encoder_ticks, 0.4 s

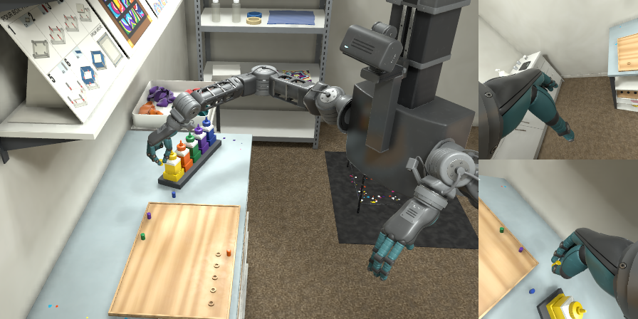R joints 57 87 -56 97 67 -60 36, 542 -570 180, 0 -1 -100, 93 -37 1, 4, tips 15 37 124, 24 55 125, 6 58 125, -10 43 56. L joints 83 79 -47 123 82 -93 41, 452 339 378, 1 0 -100, -100 0 -1, 96, tips 15 12 123, 21 -106 124, 4 -106 125, -13 -107 122. Torso joints 505. Base. Camera 1149 761 1103, -49 -69 -54, -81 58 0
2694,3034,1411,3148,2807,1367,2463,4,15,37,124,24,55,125,6,58,125,-10,43,56,2989,2942,1509,3447,2986,989,2516,96,15,12,123,21,-106,124,4,-106,125,-13,-107,122,505,0,0,2048

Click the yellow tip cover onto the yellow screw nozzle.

2671,3205,1385,3156,2984,1463,2304,0,16,46,121,23,51,124,6,53,123,-10,43,56,2989,2942,1508,3447,2986,989,2516,96,15,12,123,21,-106,124,4,-106,125,-13,-107,122,504,0,0,2048
